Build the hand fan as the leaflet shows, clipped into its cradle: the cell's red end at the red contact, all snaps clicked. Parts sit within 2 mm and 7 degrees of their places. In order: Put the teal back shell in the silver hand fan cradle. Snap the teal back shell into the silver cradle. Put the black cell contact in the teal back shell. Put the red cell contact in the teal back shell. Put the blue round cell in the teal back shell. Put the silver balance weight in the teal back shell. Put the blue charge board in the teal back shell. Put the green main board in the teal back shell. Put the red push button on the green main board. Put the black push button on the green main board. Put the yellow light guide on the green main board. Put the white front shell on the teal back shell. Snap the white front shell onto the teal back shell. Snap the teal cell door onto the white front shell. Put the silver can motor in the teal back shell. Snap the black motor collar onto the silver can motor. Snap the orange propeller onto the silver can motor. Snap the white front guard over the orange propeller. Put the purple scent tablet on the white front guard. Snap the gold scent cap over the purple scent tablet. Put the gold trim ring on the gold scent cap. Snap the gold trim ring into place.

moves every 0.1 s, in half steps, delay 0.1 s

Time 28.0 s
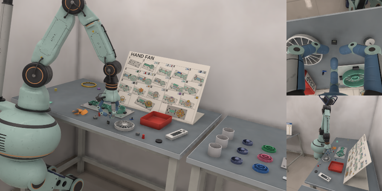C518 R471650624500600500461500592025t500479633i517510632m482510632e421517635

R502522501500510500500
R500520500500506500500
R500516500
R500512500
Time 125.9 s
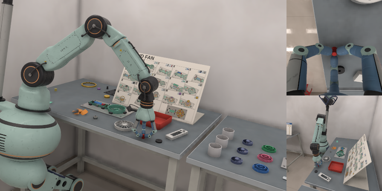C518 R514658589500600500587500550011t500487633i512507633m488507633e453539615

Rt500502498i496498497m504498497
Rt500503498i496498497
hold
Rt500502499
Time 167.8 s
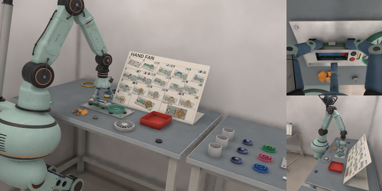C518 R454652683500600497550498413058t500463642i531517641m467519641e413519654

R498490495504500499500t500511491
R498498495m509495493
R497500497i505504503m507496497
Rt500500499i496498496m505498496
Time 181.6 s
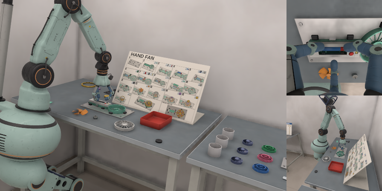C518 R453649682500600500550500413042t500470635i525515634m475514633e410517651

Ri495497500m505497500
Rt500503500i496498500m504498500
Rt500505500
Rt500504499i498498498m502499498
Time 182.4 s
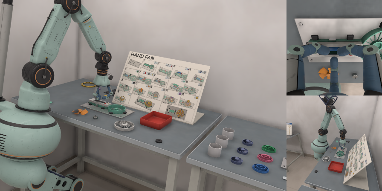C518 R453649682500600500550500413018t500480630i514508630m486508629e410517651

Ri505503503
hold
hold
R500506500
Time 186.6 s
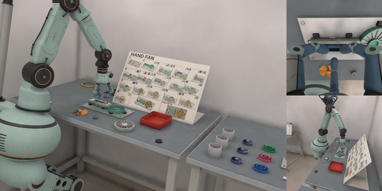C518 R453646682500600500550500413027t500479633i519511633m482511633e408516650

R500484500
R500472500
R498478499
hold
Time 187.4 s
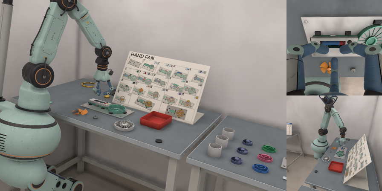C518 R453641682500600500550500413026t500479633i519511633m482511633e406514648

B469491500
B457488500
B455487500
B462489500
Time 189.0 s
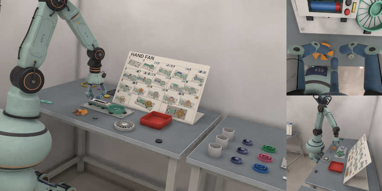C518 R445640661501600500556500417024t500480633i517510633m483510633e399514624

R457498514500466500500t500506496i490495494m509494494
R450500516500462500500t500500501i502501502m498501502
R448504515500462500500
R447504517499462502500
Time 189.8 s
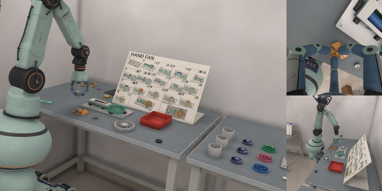C518 R423641668501600500591499460018t500483632i515508632m485508632e392511622

R445508516499462502500
R443508518499462502500
R443508518501462503500
R443510518501460503500
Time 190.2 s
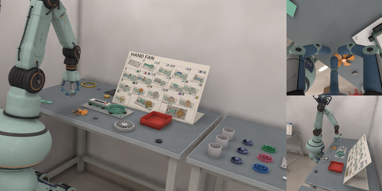C518 R411643672501600499599499487018t500483632i515508632m485508632e390511622

R445510516500462500500
R445510518500462500500
R443512518501460503500
R445512516501462503500
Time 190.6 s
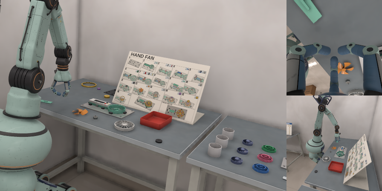C518 R399645675501600500599499516018t500483632i515508632m485508632e389512625

R445512516499462502500
R447512517500462500500
R445514516502460501500
R448514515501462503500
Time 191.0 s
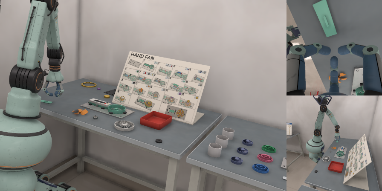C518 R387648679501600500590499544018t500483632i515508632m485509632e388513629

R457516512499466502500
R464514510499470502500
R474514508499478502500
R481514506502486501500
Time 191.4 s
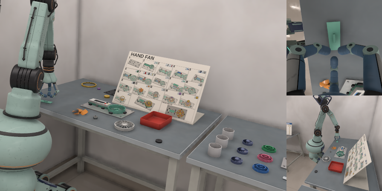C518 R378651682500600500576500565018t500483632i515508632m485509632e386515634

hold
R497502501
hold
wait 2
R500510500
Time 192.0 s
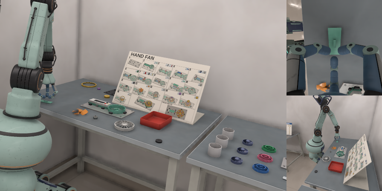C518 R376653682500600500574500568018t500483632i515508632m485509632e385516637

R499522502
R499524502
R500522500497500501500
R500516500
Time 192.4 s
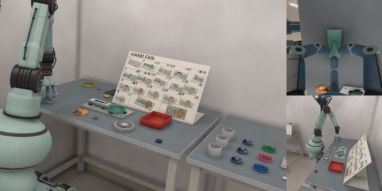C518 R376656682500600500574500568018t500483632i515508632m485509632e385518640

R502512501500500500500
R502508501
R500506500
hold
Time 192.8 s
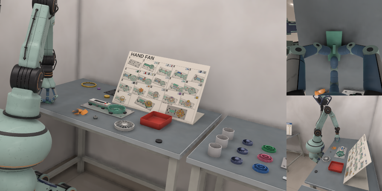C518 R376659682500600500573500568018t500483632i515508632m485509632e385519643

Rt500500501
Rt500505501i496498501m504498501
hold
Ri496498500m504498500
Rt500504500i495498500m505497500
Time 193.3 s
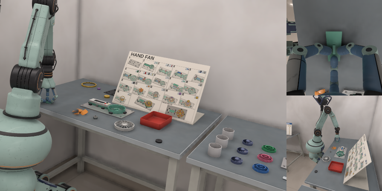C518 R376659683500600500574500568013t500486633i513507633m487507633e385519643

Rt500505500i495497500
Rm504498500
Rt500499500i500499500m504498500
Rt500502498i498498498m502499498
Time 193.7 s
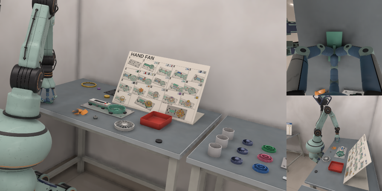C518 R376659682500600500573500568005t500489633i509506633m491505633e385519643

Rt500504497i495496496m504497496
hold
Rm504498497
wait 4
R500500500
R500498500
R500492500
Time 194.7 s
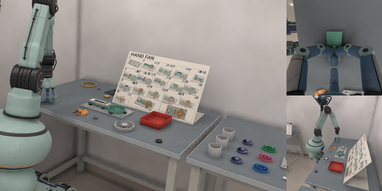C518 R376659682500600500573500568005t500489633i510506633m492505632e385519643

R500484500
R500480500t500503498i496497497m502499499
R500480500
R500486500
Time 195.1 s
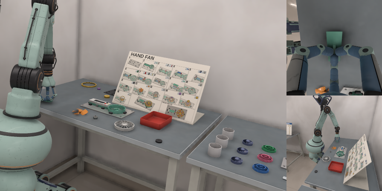C518 R376656682500600500573500568005t500489633i510506633m492505632e385518640

R500490500
hold
hold
hold
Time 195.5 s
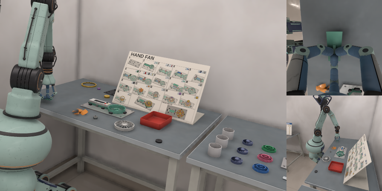C518 R376654682500600500573500568005t500489633i510506633m492505632e385517638

R519490500500502500500i496496496
R540482500500504500500
R565480498501506498500
R586480497501506498500t500504497i495496496
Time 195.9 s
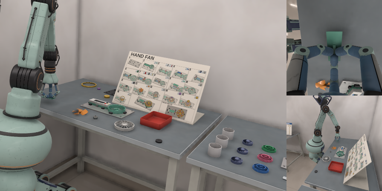C518 R382651682500600500575500566005t500489633i510506633m492505632e386516636

R603484499501508498500
R611486498501508498500
R613488498501508498500m503498499
R613490498501508496500
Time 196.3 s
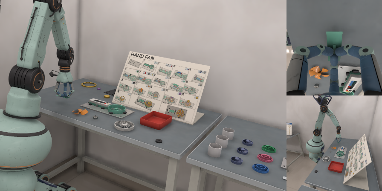C518 R404648682500600501578499562005t500489633i510506633m492505632e391515632

R616492497499508496500
R614494497499508496500
R616498497501510498500
R613500498501510498500
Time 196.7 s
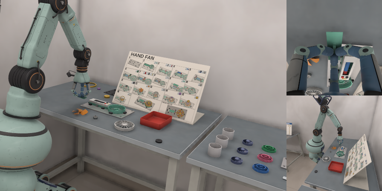C518 R429646681501600501582498557004t500489633i509506633m492504633e397516633

R604502499501508496500
R590506498499506496500
R566510499499506496500
R543514499
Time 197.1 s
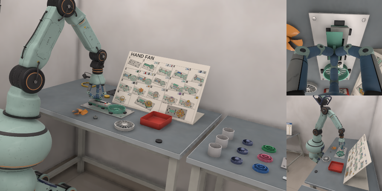C518 R449647681502600501585497552004t500489633i509506633m492504633e406520636

R522510499501502498500
hold
Ri495495495m502499498
hold
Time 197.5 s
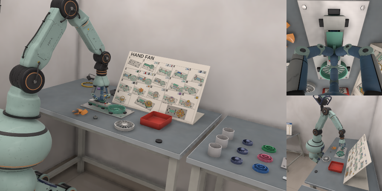C518 R454649681503600502586497551004t500489633i509506633m492504633e409522638

hold
hold
R499502502493500495500
R499504502486500491500
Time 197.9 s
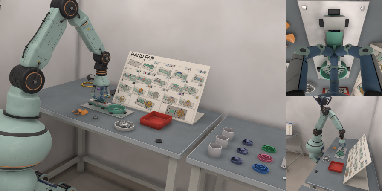C518 R454649681504600501586496551005t500489633i510506633m492504632e409522638

R499506502488500491500
R498506499
R500506500
R500506500
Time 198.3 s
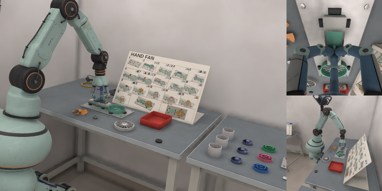C518 R453650681508600495586496551004t500489633i510506633m492504632e409523640

hold
R500502500
hold
R499500497
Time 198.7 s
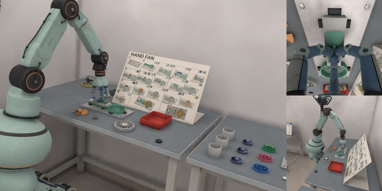C518 R453651681508600495586496551004t500489633i510506633m492504632e409524640

hold
R500502500m501499500
hold
hold
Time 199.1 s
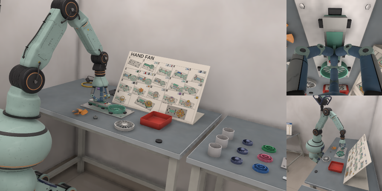C518 R453651681508600495586496551005t500489633i509506633m492504632e409524640

hold
R500504500
R500506500
R500510500
R500514500
R500516500
R500516500
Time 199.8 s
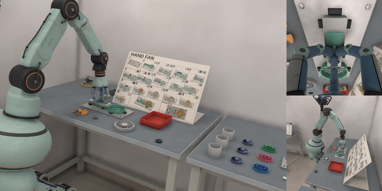C518 R453651681508600495586495551005t500489632i510506632m492504632e409524641

R500516500i495496498m504498498
R500518500
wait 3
R500512500
R500508500
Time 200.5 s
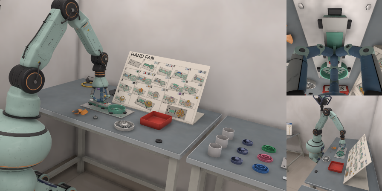C518 R453651681508600495586495551005t500489632i510506632m492505631e410524641

R500502500
R500500500t500503499i496497498m503498498
R500500500t500501499i499499499m501499499
R500500500t500499499i501501499m499501499
Rt500497499i503502499m497502499
Rm497502500
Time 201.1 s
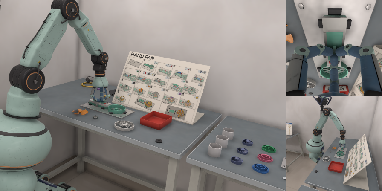C518 R453651681508600495586496551005t500489632i510506632m492504632e409524641

Rm496502501
Rt500499501i501500501
R500496500t500499501i501500501m498501501
R500492500
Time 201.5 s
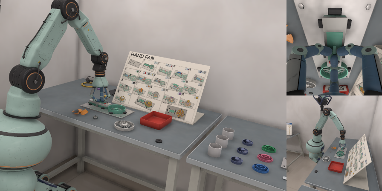C518 R453651681508600495586496551012t500486632i512508632m489507632e409524641

R500486500
R500480500
R500474500
R500474500
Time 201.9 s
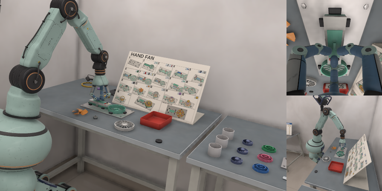C518 R453648681508600495586496551013t500485633i513508632m488507632e408523639

R500484500
hold
hold
hold
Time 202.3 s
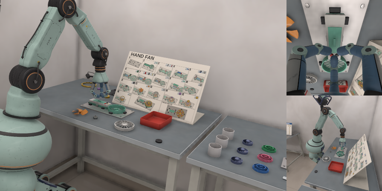C518 R453645681508600495586496551013t500485633i513508632m488507632e407521638

R499494485501500503500
R500486466
R500488442501500503500
R497496425502500505500
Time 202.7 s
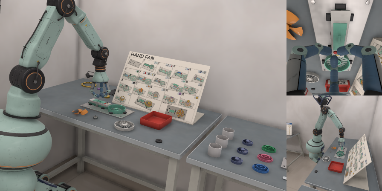C518 R453643676507600495586496551013t500485633i513508632m488507632e406520635

R498504412502502505500
R498510406502502505500
R499514404
R498518406501500503500
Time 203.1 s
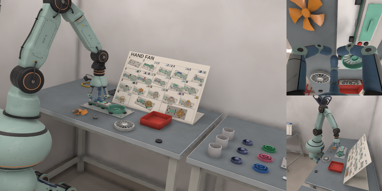C518 R453644657503600498586498551013t500485633i513508632m488507632e403516627

R497520414502500505500
R498522429
R499522451499500502500
R499522468499500502500
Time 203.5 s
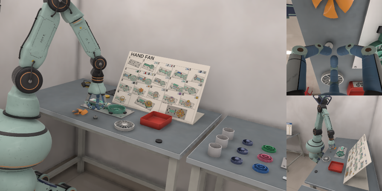C518 R452648639501600500586500550013t500485633i513508632m488507632e404514623

R499514485
hold
hold
hold
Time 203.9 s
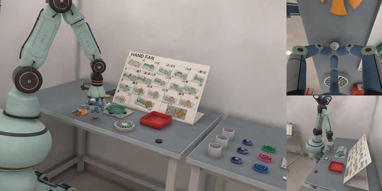C518 R452651637500600500586500550013t500485633i513508632m488507632e406515623

hold
hold
R501500503
hold
hold
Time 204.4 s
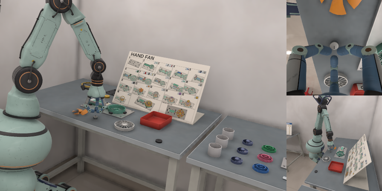C518 R452651637500600500586500550013t500485633i513508632m488507632e406515623

hold
R501510498
R501520498
R500522500
R499518502
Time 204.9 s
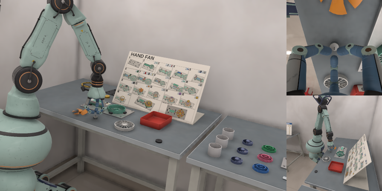C518 R452653637500600499586500550013t500485633i513508632m488507632e408516624

R500516500
R500512500
R500508500
R500504500
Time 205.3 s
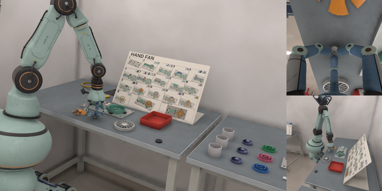C518 R452656637500600499586500550013t500485633i513508632m488507632e411518625

R500502500
hold
Rt500505500i496497500m504498500
hold
Rt500505500m504498500
